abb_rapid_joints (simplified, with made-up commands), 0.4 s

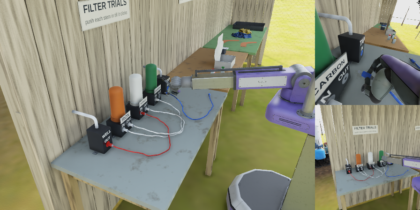R joints -26 83 227 -47 -73 129, 810 215 57, 50 7 -86, 14 -99 0, 0, tips 17 37 103, 19 60 104, 7 32 69, -8 29 64, -17 31 55. Torso joints 674. Base. Camera -83 1493 837, 54 -69 -48, -79 -61 -1
MoveAbsJ [-26.0,82.7,227.2,-46.6,-73.5,128.7], v10, fine, tool0;
g_MoveTo 0.0;
Set_thumb [17.1,36.6,102.8];
Set_index [18.8,60.4,104.1];
Set_middle [6.9,32.0,68.9];
Set_ring [-7.7,28.8,63.6];
Set_little [-16.6,31.1,55.5];
Set_torso [673.6];
Set_base [0.0,0.0,0.0];

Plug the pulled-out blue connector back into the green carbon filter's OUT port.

MoveAbsJ [-25.3,81.0,224.5,-45.5,-65.2,122.5], v80, fine, tool0;
Set_thumb [22.1,61.6,84.8];
Set_index [25.8,34.4,80.1];
Set_middle [6.9,32.0,69.0];
Set_ring [-8.2,28.6,62.1];
Set_little [-16.8,30.8,56.0];
